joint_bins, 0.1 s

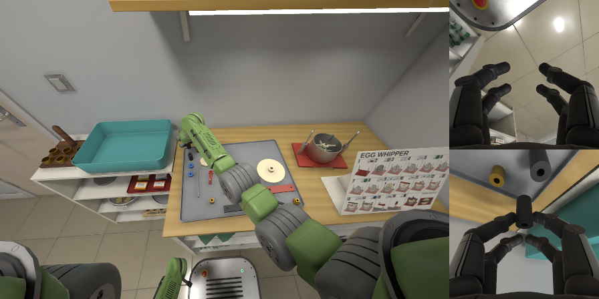R joints -29 40 28 29 24 -77 -73, 703 162 955, 44 29 -85, -55 84 0, 19, tips 18 -17 146, 18 18 146, -18 9 144, -18 -9 144. L joints -2 -18 -12 73 146 58 147, 130 256 508, -10 24 -97, -83 51 21, 40, tips 18 28 147, 18 -28 147, -18 -28 147, -18 28 147. Torso joints 739. Base. Camera 110 -4 1581, 64 -4 -77, -7 -100 0

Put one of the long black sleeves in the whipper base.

128 128 128 128 128 128 128 8 128 128 128 128 128 128 128 128 128 128 128 128 128 128 128 128 128 128 128 80 128 128 128 128 128 128 128 128 128 128 128 128 128 128 128 128
